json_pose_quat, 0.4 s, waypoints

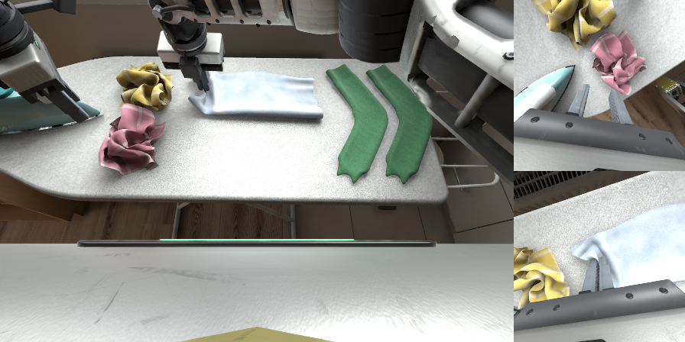R 501 119 905, 14 0 -99, -5 -100 -1, 3. L 370 309 992, 0 -1 -100, -82 -57 1, 37. Base. Head 0 66. Camera 100 0 1325, 41 0 -91, 0 -100 0
{"right": {"position": [0.501, 0.119, 0.905], "rotation": [0.002, -0.997, 0.026, -0.071], "gripper": 0.003}, "left": {"position": [0.370, 0.309, 0.992], "rotation": [0.004, 0.887, -0.463, 0.000], "gripper": 0.037}, "base": [0.000, 0.000, 0.000], "head": [0.000, 1.150]}

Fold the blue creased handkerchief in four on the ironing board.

{"right": {"position": [0.500, 0.108, 0.928], "rotation": [0.002, -0.998, 0.026, -0.064], "gripper": 0.000}}
